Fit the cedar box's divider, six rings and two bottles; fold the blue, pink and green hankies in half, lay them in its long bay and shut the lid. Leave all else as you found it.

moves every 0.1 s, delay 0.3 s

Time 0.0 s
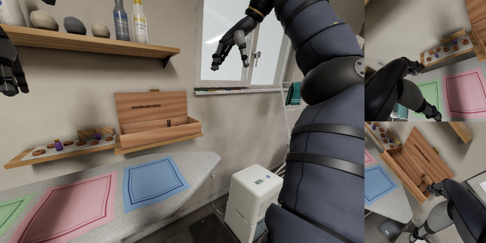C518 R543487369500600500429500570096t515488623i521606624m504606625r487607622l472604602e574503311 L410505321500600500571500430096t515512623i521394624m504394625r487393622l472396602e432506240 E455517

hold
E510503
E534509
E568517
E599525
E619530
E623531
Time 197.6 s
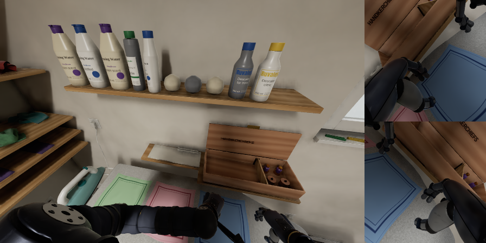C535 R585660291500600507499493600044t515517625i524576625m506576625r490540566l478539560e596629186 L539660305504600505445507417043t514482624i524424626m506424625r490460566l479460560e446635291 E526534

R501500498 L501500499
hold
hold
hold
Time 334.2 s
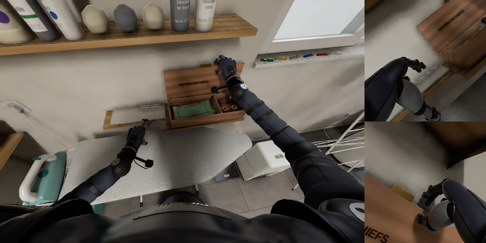C555 R551594405485550585491414550023t515528624i524566626m506566625r490541565l479539559e604603285 L457642331511577563487564424096t515512623i524394624m506394625r490459566l479461560e392614225 E500554

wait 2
R500501501
R500502502
R499502502
R499503503
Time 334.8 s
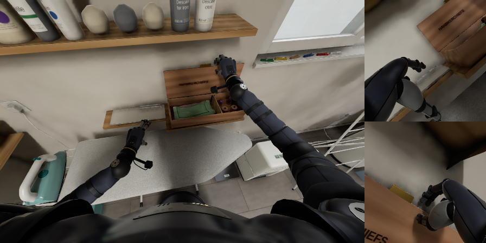C555 R551593405484550585491413549023t515528624i524566626m506566625r490541565l479539559e603603285 L457643331510577563487564424096t515512623i524394624m506394625r490459566l479461560e392614225 E500554

R499503504
R499504504
R500504502
R500504501
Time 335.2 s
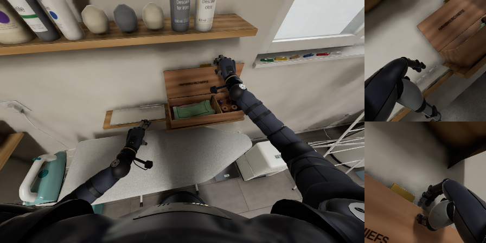C555 R551594406484550585491413549023t515528624i524566626m506566625r490541565l479539559e602604285 L457643331511577563487564424096t515512623i524394624m506394625r490459566l479461560e392614225 E500554

R500503500
R500502500
R500502500
hold
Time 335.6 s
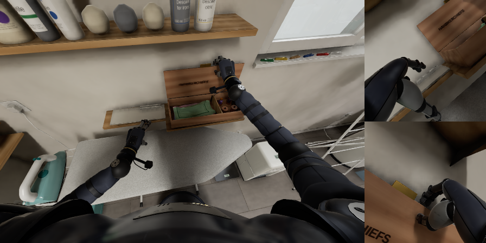C555 R551596407484550585491413549023t515528624i524566626m506566625r490541565l479539559e600605286 L457643331511577563487564424096t515512623i524394624m506394625r490459566l479461560e392614225 E500554

R500501500
hold
hold
R500501499
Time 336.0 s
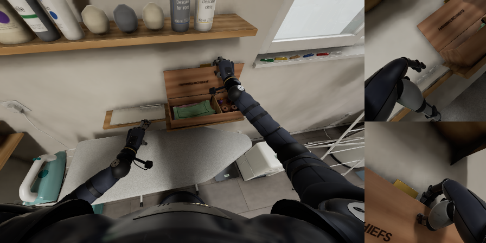C555 R551597407484550585491413549023t515528624i524566626m506566625r490541565l479539559e600606285 L457643331511577563487564424096t515512623i524394624m506394625r490459566l479461560e392614225 E500554

R501500498
R501500497501500500500
R501500496m500499500
R501500495i499499499
R501500494501500500500
R502500493m500499500
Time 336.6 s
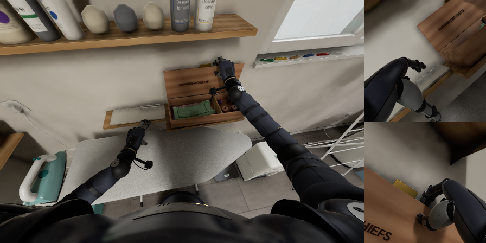C555 R551597406484549586491413548024t515528624i524567626m506566625r490541565l479539559e600607284 L457643331511577563487564424096t515512623i524394624m506394625r490459566l479461560e392614225 E500554

R502500492502500501500
R502500491i501500500
R501500490502500500500e503503492
R502500491e504503492
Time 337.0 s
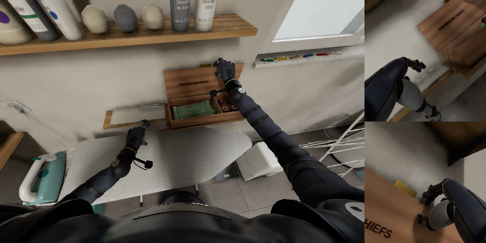C555 R551597404484548586491412547023t515528624i523566625m506566625r490541565l479539559e601608282 L457643331511577563487564424096t515512623i524394624m506394625r490459566l479461560e392614225 E500554

R502501491501500500500e501506491
R501501491502500501500e500507491
R501500491e500506491
R501501492501500500500e500506492
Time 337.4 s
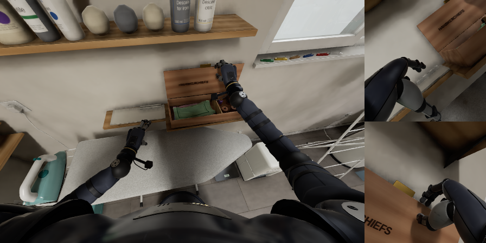C555 R552597400484546587491411545023t515528624i524566625m506566625r490541565l479539559e602610279 L457643331511577563487564424096t515512623i524394624m506394625r490459566l479461560e392614225 E500554

R501501493501500500500e499505493
R501501494502500500500e499505494
R501501495e499504495
R501501496
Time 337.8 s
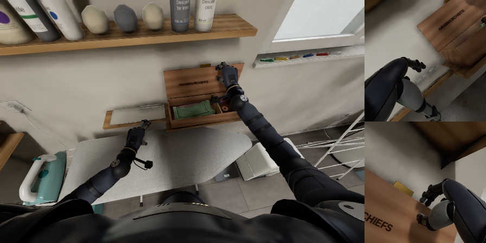C555 R553598396484544588492410543023t515528624i524566625m506566625r490541565l479539559e602613274 L457643331511577563487564424096t515512623i524394624m506394625r490459566l479461560e392614225 E500554

R501500497
hold
hold
hold
